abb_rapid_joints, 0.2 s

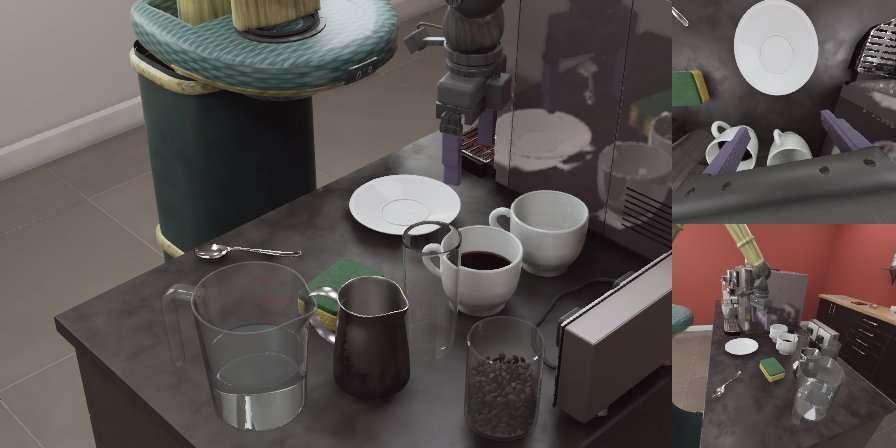R joints 10 29 5 115 -4 35 -22, 493 -44 124, 1 0 -100, -35 94 0, 99. Torso joints 760. Camera 1284 -930 814, -64 53 -56, 66 75 -3
MoveAbsJ [9.9,29.5,5.2,115.4,-4.1,34.8,-22.5], vmax, fine, tool0;
g_MoveTo 99.0;
Set_torso [759.9];

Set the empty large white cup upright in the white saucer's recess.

MoveAbsJ [10.2,33.7,8.9,105.0,-7.7,41.4,-31.8], vmax, fine, tool0;
g_MoveTo 105.0;
